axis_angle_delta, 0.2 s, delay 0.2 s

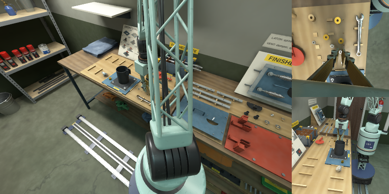R 387 -402 47, 0 -1 -100, 20 98 -1, 12. Base. Camera 24 145 678, 37 -56 -74, -83 -55 0

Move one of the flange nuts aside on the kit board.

position: 0.0 0.7 -1.4; rotation: 0.99 -0.04 0.15 0.8; gripper: 0.0
base: 0.0 0.0 0.0
